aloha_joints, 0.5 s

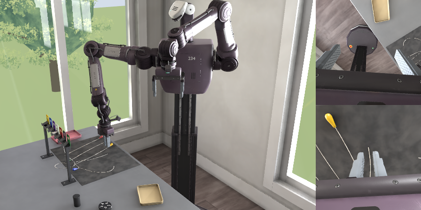R joints 55 105 -122 116 -26 -15 -46, 129 -449 66, -2 2 -100, 71 70 0, 17. L joints 159 -10 -138 92 -16 65 -152, 439 -67 505, 0 0 -100, 0 -100 0, 110. Torso joints 929. Camera 1940 53 1049, -92 -10 -37, -11 99 0
[2.778, -0.178, -2.407, 1.610, -0.274, 1.130, -2.646, 1.00, 0.962, 1.832, -2.135, 2.032, -0.447, -0.255, -0.802, 0.16, 0.929]

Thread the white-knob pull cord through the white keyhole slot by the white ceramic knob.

[2.780, -0.176, -2.406, 1.614, -0.274, 1.129, -2.646, 1.00, 0.916, 1.639, -2.220, 1.882, -0.273, -0.264, -0.768, 0.16, 0.929]
